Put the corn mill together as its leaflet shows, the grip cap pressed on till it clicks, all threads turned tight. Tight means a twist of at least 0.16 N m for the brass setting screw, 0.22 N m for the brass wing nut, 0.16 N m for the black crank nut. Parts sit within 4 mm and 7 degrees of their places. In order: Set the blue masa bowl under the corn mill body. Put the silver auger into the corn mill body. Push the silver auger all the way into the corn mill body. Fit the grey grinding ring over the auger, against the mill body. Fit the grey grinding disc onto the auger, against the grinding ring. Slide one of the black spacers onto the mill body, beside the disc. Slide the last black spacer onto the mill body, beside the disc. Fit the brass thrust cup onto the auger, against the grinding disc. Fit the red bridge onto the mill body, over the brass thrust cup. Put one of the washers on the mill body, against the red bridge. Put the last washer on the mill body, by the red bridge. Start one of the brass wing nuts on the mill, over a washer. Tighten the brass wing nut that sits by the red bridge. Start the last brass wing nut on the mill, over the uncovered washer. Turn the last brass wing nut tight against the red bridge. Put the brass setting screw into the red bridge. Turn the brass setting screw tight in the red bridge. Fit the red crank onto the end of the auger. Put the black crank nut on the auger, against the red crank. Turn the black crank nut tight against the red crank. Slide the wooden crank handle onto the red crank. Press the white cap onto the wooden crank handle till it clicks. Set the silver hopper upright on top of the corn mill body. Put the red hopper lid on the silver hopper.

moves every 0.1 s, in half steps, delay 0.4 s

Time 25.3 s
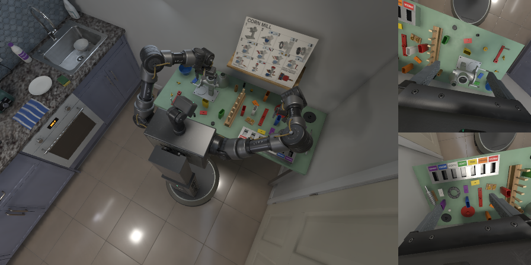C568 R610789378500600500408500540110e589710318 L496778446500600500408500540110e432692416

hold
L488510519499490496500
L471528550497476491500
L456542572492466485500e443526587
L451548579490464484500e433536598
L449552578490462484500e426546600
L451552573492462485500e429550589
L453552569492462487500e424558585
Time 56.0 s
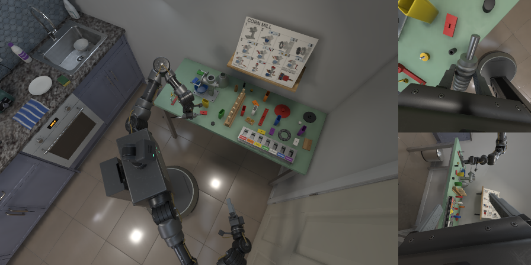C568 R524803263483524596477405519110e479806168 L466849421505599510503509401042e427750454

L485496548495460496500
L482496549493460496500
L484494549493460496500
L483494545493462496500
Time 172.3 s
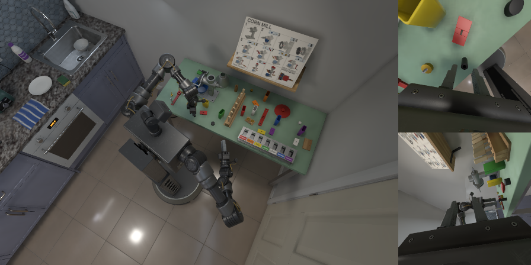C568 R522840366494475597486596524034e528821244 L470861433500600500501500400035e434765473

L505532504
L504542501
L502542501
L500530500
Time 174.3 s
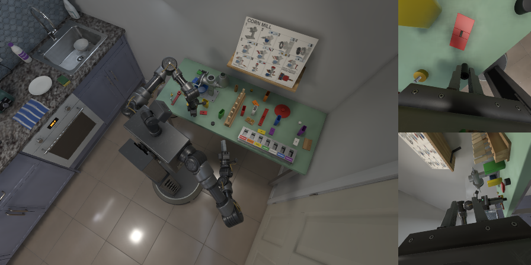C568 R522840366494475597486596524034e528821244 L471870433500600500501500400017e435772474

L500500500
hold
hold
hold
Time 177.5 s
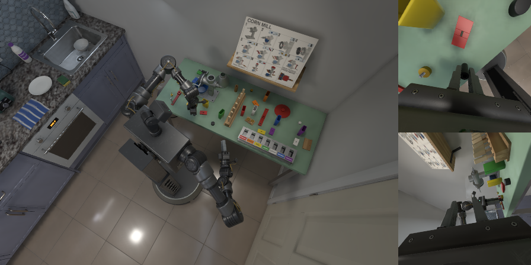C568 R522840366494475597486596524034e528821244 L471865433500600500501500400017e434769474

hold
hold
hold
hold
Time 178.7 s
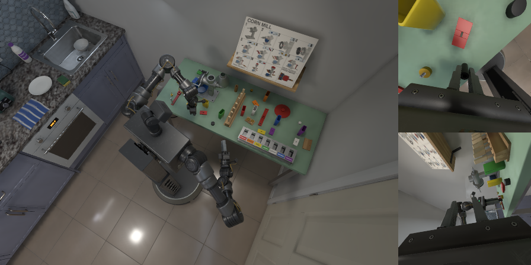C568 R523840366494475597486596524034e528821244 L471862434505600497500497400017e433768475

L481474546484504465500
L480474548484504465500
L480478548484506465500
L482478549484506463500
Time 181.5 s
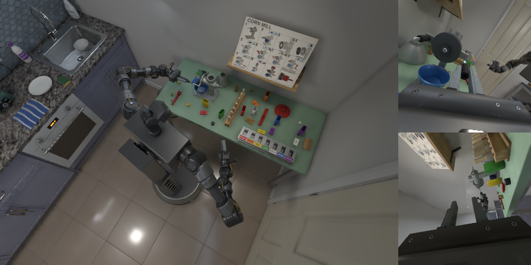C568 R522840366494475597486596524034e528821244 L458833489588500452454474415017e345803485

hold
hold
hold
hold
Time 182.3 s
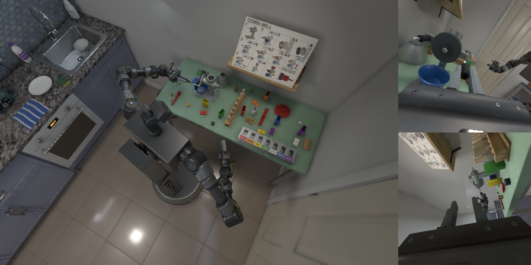C568 R522840366494475597486596524034e528821244 L459833489588500452454474416017e345803485

hold
hold
hold
hold
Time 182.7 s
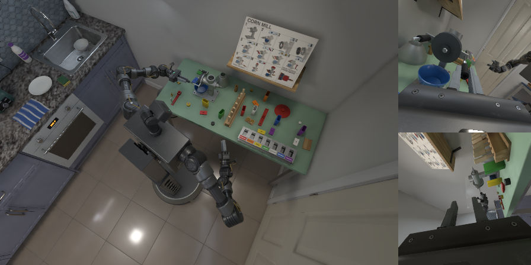C568 R522840366494475597486596524034e528821244 L459833489588500452454474416017e345803485

hold
hold
hold
hold
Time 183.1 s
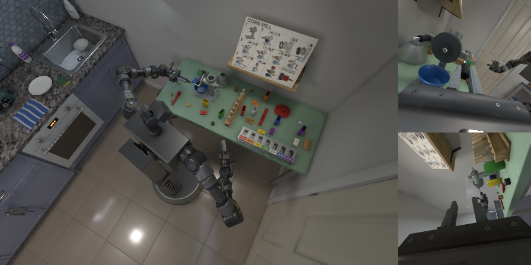C568 R522840366494475597486596524034e528821244 L459833489588500452454474416017e345803485

hold
hold
hold
hold
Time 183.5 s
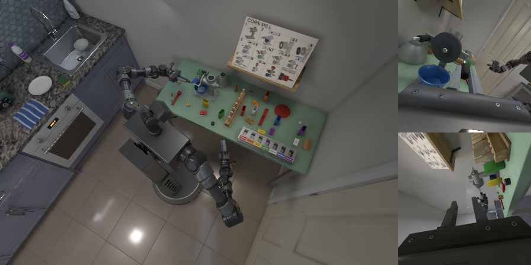C568 R522840366494475597486596524034e528821244 L459833489588500452454474416017e345803485

hold
hold
hold
hold
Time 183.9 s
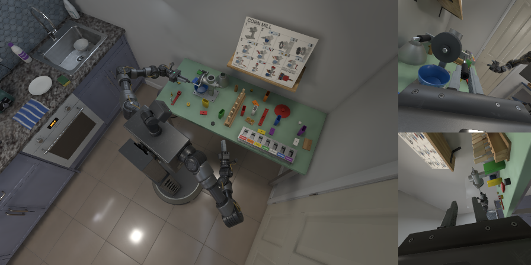C568 R522840366494475597486596524034e528821244 L459833489588500452454474416017e345803485

hold
hold
hold
hold
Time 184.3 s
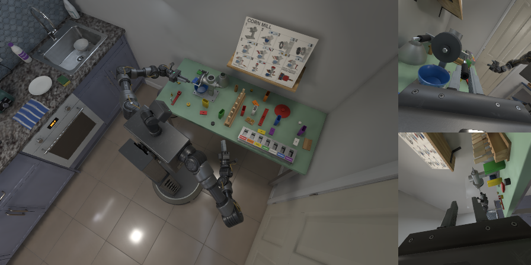C568 R522840366494475597486596524034e528821244 L459833489588500452454474416017e345803485

hold
hold
hold
hold
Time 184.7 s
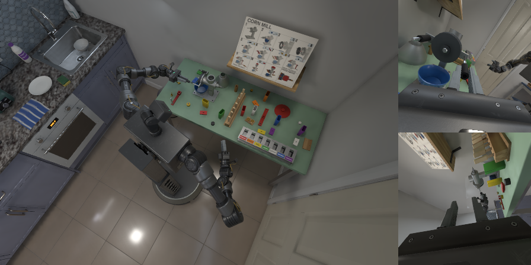C568 R522840366494475597486596524034e528821244 L459833489588500452454474416017e345803485

hold
L506500496
L513500492
L516500490
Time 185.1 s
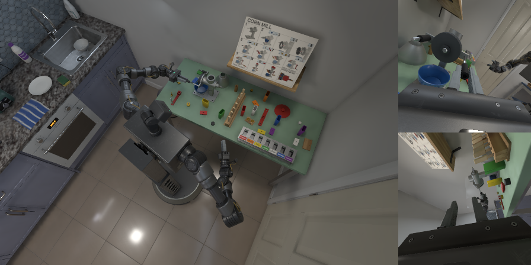C568 R522840366494475597486596524034e528821244 L459833489588500452454474416017e345803485

L513500492
L508500496
hold
hold
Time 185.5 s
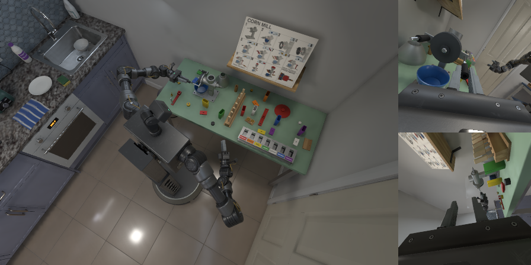C568 R522840366494475597486596524034e528821244 L460833488588500452453474416017e346803485

hold
hold
hold
hold
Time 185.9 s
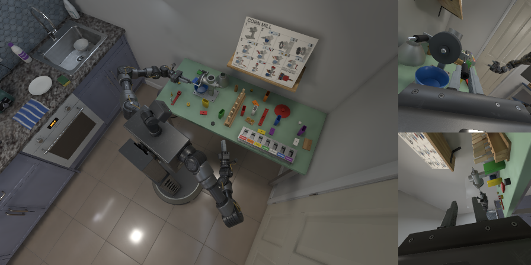C568 R522840366494475597486596524034e528821244 L462833487588500452453474416017e347804486

hold
L518500489
L536500480
L548498474501500498500
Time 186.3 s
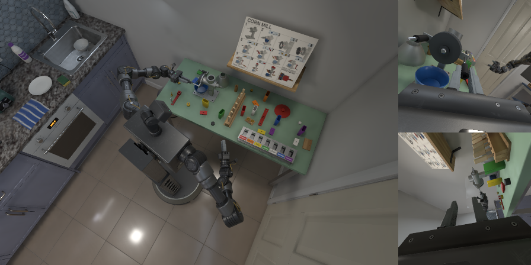C568 R522840366494475597486596524034e528821244 L462833487588500452453474416017e347804486

L548498476
L551500472
R501500498 L546500475
L533500481
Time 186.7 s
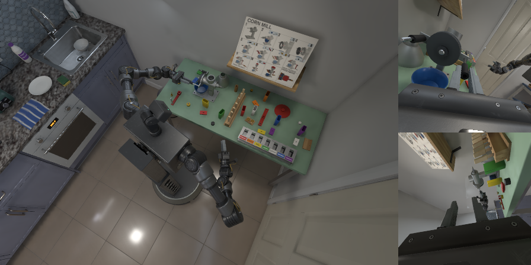C568 R522840366494475597486596524034e528821244 L466833485588500452453474416018e349804486

L520500490
L510500495
hold
R502500501
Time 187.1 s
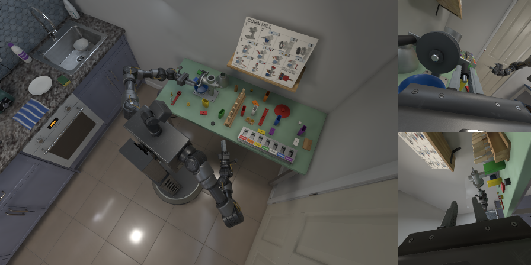C568 R522840366494475597486596524034e528821244 L475833479588500452453474415017e356806488

hold
hold
hold
R501500498
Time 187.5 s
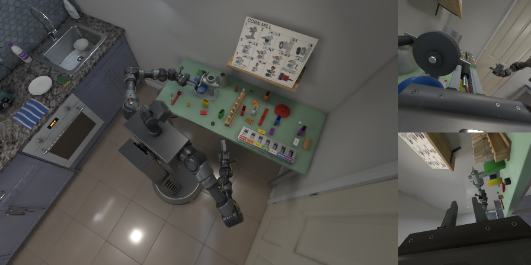C568 R522840366494475597486596524034e528821244 L477833479588500452453474415017e358807488

hold
R500500500
hold
hold
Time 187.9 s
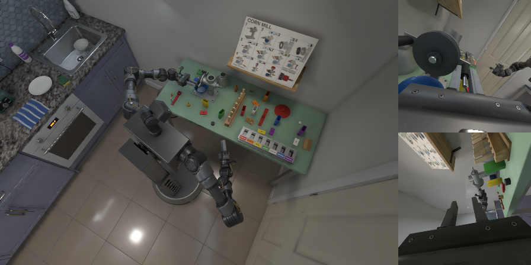C568 R522840366494475597486596524034e528821244 L477833479588500452453474415017e358807488

hold
hold
hold
hold
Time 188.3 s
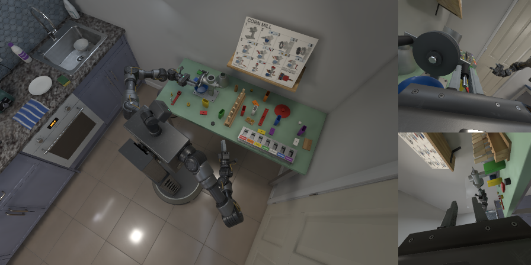C568 R522840366494475597486596524034e528821244 L477833479588500452453474415017e358807488

hold
hold
hold
hold
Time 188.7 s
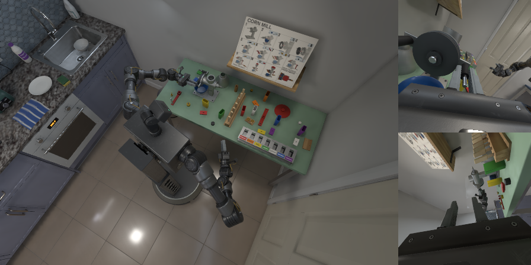C568 R522840366494475597486596524034e528821244 L477833479588500452453474415017e358807488

hold
hold
hold
hold
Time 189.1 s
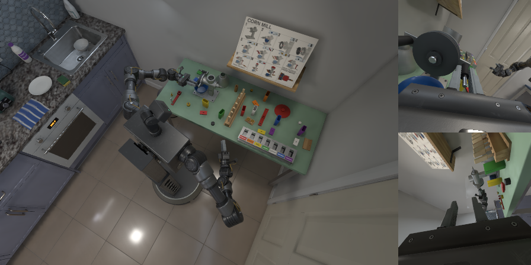C568 R522840366494475597486596524034e528821244 L477833479588500452453474415017e358807488

hold
hold
hold
hold
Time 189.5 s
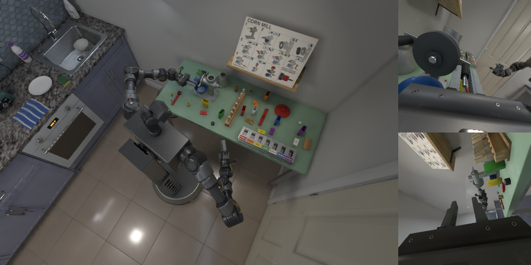C568 R522840366494475597486596524034e528821244 L477833479588500452453474415017e358807488

hold
hold
hold
L503500499500500500511
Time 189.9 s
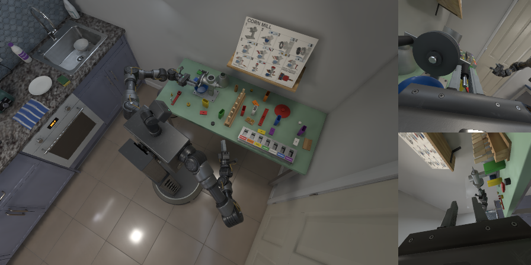C568 R522840366494475597486596524034e528821244 L477833479588500452453474415017e358807488

hold
hold
hold
L497500501
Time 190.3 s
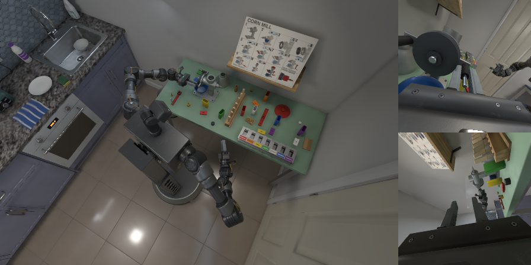C568 R522840366494475597486596524034e528821244 L477833479588500452453474415017e358807488

L477500512
L454500525
L431496539504500508500
L421492544508504515500
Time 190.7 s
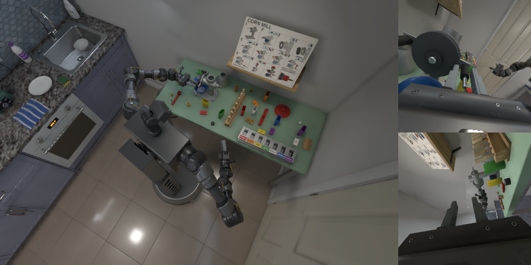C568 R522840366494475597486596524034e528821244 L477833478588500452453474415028e358807488

L425470543513506523500
L438446537514506528500
L460420512516506528500
L481412481515508530500
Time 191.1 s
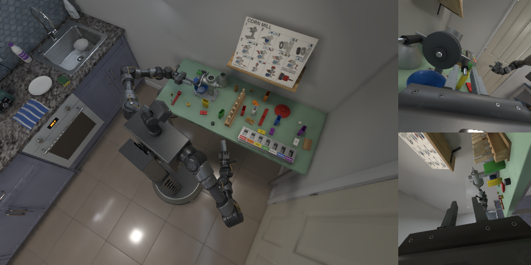C568 R522840366494475597486596524034e528821244 L467833484588503452454474415028e352805487

L500416449517508531500e493418502
L508430429517508531500e506426502
L513444414517508531500e513434504
L514456406515508530500e525442506
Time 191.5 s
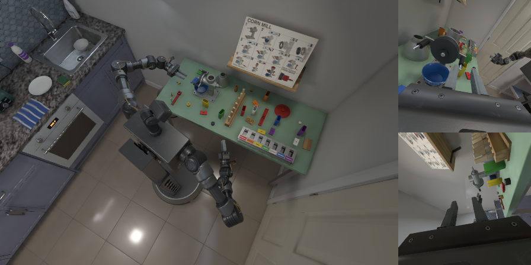C568 R522840366494475597486596524034e528821244 L456821489583524450456474414028e343790486

L513470401515506530500e535444507
L514480397515506530500e548442509
L514490393515508530500
L512498392514508528500
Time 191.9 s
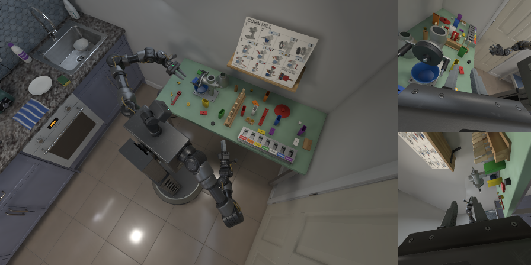C568 R522840366494475597486596524034e528821244 L458808474573546450457475413028e343775486

L513506395511504518500
L513510395505502510500
L507510427
L502504467
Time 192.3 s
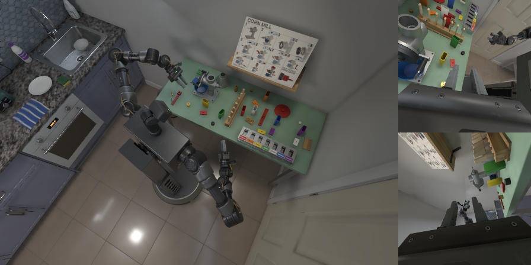C568 R522840366494475597486596524034e528821244 L460804454559566453458476413028e353764488

hold
hold
R500500500
hold
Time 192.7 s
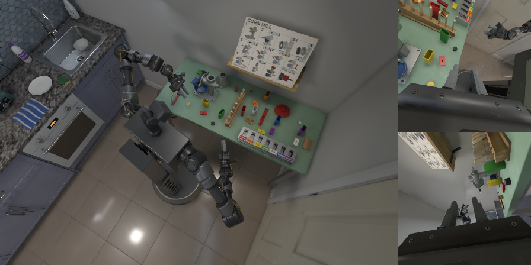C568 R522840366494475597486596524034e528821244 L462806436554571455458477412028e365757489

hold
B499500498
B495500493
B487500484
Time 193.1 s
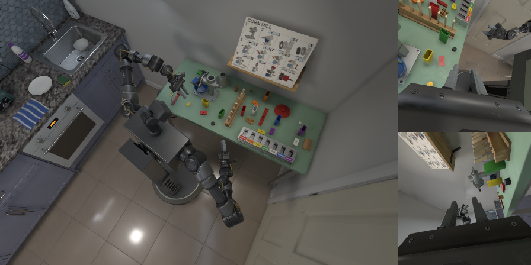C568 R522840366494475597486596524034e528821244 L462806436554571455458476412028e365757489

B478501473
R498498493 L498496493 B470501462
B463502453
B456502445
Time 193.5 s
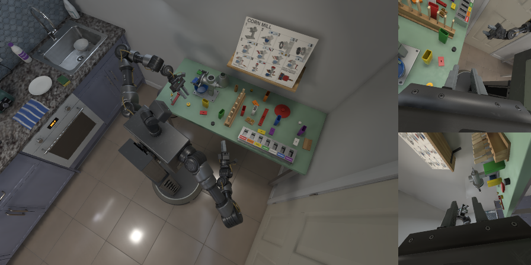C568 R522840365495475597486596524034e527821243 L463806435553571454457476413028e365758489

L500500500 B449503437
B444503431
R495498496 B440504425
L497498497 B436505420
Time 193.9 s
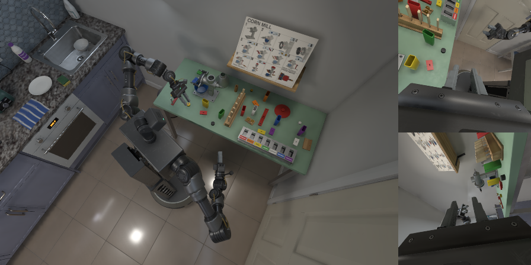C568 R515840342506475597489596525034e509821224 L464806419548571448447476418028e372757485

B433505416
B432506415
B432506416
B433505418
